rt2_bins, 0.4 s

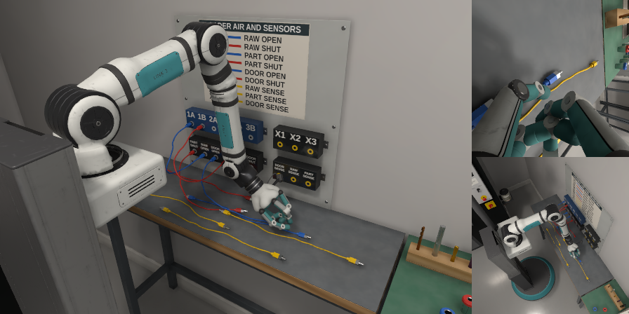R 517 -255 926, 10 -73 -68, -91 -33 23, 21, tips 0 -14 145, -14 4 120, 15 22 108, -8 12 147, 20 7 92. Base. Camera -322 -642 1646, 73 51 -46, 56 -83 -4

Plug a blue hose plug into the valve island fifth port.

0 132 115 117 128 133 119 222 128 128 128 128 128 128 128 128 128 128 128 128 128 128 128 128 128 128
